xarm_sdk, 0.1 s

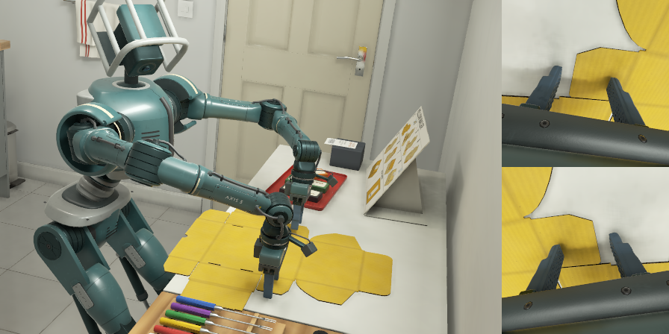R 553 -227 818, -2 15 -99, 13 -98 -15, 60. L 502 132 818, 3 -15 -99, 14 -98 15, 59. Base. Camera 930 -1521 1609, -31 88 -35, 93 36 9
right.set_servo_cartesian([553.4, -227.4, 817.9, -171.4, 0.0, 7.8])
right.set_gripper_position(465)
left.set_servo_cartesian([502.3, 131.8, 817.9, 171.3, -0.3, 8.2])
left.set_gripper_position(459)
base.move(0.0, 0.0, 0.0)

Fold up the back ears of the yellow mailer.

right.set_servo_cartesian([552.5, -224.9, 812.1, -171.8, 0.3, 7.8])
right.set_gripper_position(467)
left.set_servo_cartesian([502.5, 129.8, 811.9, 171.8, 0.1, 8.2])
left.set_gripper_position(461)
base.move(0.1, 0.0, 0.0)
